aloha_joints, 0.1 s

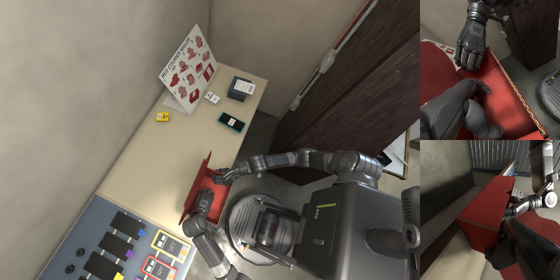R joints 7 23 -28 120 24 -51 -68, 451 -88 917, 82 -10 -56, 8 100 -5, 11, tips 14 36 122, 21 64 124, 4 61 122, -12 61 121, -28 64 110. L joints 32 17 -30 90 61 -87 -49, 431 59 876, -3 -1 -100, -8 100 -1, 80, tips 16 0 124, 21 -90 126, 3 -99 124, -13 -93 122, -28 -94 107. Torso joints 363. Base. Camera 411 136 1873, 14 -36 -92, -91 -40 2
[0.558, 0.291, -0.527, 1.570, 1.067, -1.521, -0.860, 0.83, 0.016, 0.000, 0.124, 0.021, -0.090, 0.126, 0.003, -0.099, 0.124, -0.013, -0.093, 0.122, -0.028, -0.094, 0.107, 0.126, 0.409, -0.495, 2.087, 0.416, -0.891, -1.188, 0.12, 0.014, 0.036, 0.122, 0.021, 0.064, 0.124, 0.004, 0.061, 0.122, -0.012, 0.061, 0.121, -0.028, 0.064, 0.110, 0.363, 0.000, 0.000, 0.000]

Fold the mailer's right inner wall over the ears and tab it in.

[0.545, 0.290, -0.535, 1.541, 1.064, -1.511, -0.882, 0.80, 0.015, -0.002, 0.124, 0.021, -0.092, 0.125, 0.004, -0.096, 0.125, -0.013, -0.094, 0.122, -0.028, -0.094, 0.107, 0.135, 0.409, -0.497, 2.071, 0.417, -0.901, -1.189, 0.00, 0.019, 0.063, 0.109, 0.020, 0.047, 0.118, 0.004, 0.058, 0.121, -0.012, 0.062, 0.122, -0.028, 0.064, 0.110, 0.362, 0.000, 0.000, 0.000]
